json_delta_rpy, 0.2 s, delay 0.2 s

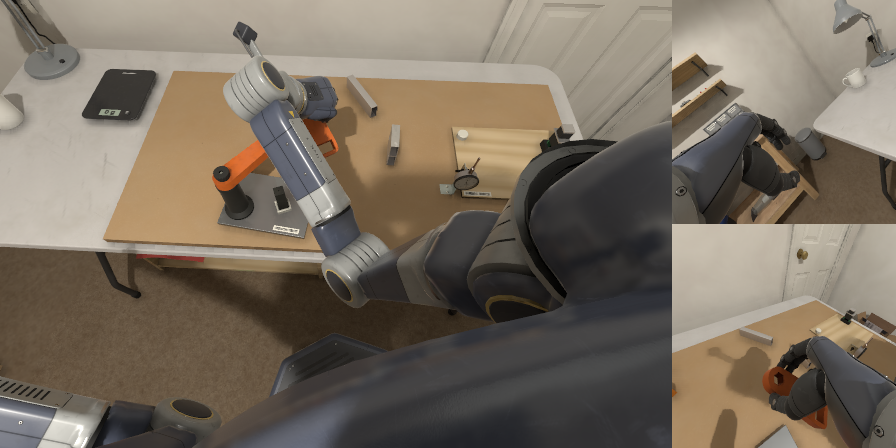R 575 -213 225, 46 -1 -89, 2 -100 3, 34, tips 15 21 124, 23 70 125, 6 71 126, -10 43 56, -22 41 51. L 471 486 231, 42 29 -86, -70 -50 -51, 40, tips 15 -19 125, 24 -74 125, 6 -74 126, -10 -40 66, -21 -39 59. Base. Head -27 63. Camera 89 -28 708, 40 -21 -89, -46 -89 0

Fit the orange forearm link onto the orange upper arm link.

{"right": {"position": {"x": 4.4, "y": 27.2, "z": -3.4}, "rotation": {"roll": 0.5, "pitch": 7.8, "yaw": -2.3}, "grip": 0.20}}
